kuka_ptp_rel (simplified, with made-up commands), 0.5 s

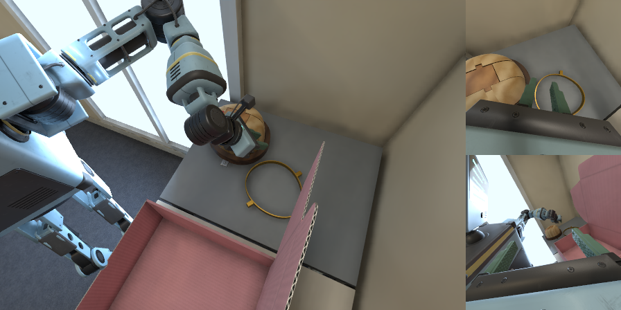R joints 74 32 -22 106 -50 75 -21, 395 -97 1322, -25 97 -7, 95 23 -21, 110. L joints 78 103 -77 124 -131 87 108, 299 635 1022, 10 64 -76, 99 -17 -1, 29. Torso joints 487. Base. Camera 583 386 1596, -44 25 -86, 58 81 -6

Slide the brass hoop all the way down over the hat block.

L: PTP_REL {A1 -1.51, A2 7.20, A3 0.78, A4 -5.32, A5 11.29, A6 -26.02, A7 -37.04}
L: GRIP(39.9)
